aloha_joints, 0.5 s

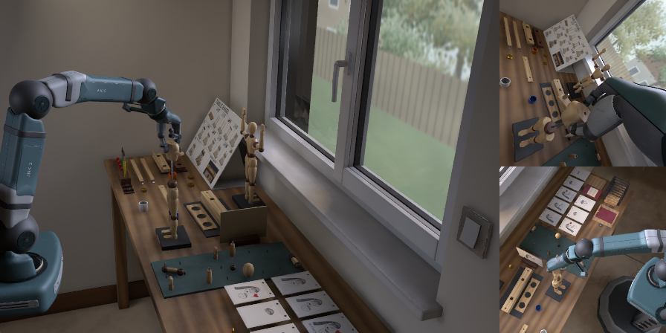R joints -38 8 95 39 -6, 488 354 342, 6 -4 -100, 73 69 1, 19, tips 15 24 124, 15 70 125, 6 45 63. Torso joints 560. Base. Camera 342 -1376 1004, 21 90 -39, 98 -21 4
[-0.670, 0.143, 1.656, 0.680, -0.110, 0.19, 0.015, 0.024, 0.124, 0.015, 0.070, 0.125, 0.006, 0.045, 0.063, 0.560, 0.000, 0.000, 0.000]

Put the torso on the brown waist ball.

[-0.648, 0.149, 1.808, 0.507, 0.241, 0.03, 0.016, 0.040, 0.120, 0.017, 0.055, 0.122, 0.006, 0.045, 0.063, 0.560, 0.000, 0.000, 0.000]
